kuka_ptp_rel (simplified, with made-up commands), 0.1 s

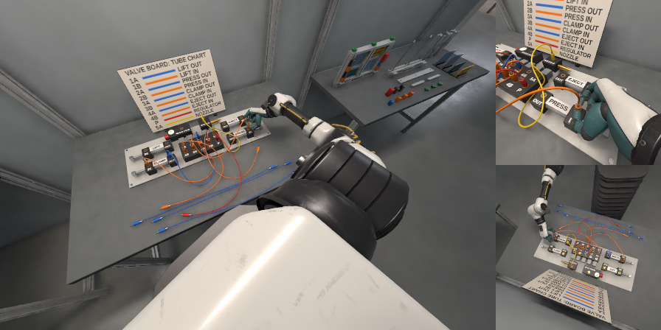R joints 2 52 78 87 -48 -4, 452 -467 59, 9 54 -84, 99 -17 0, 3, tips 18 34 106, 18 58 108, 7 45 63, -11 43 55, -23 42 51. Torso joints 429. Base. Head -45 60. Camera 38 -53 695, 35 -35 -87, -71 -71 0

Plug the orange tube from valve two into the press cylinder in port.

GRIP(0.0)
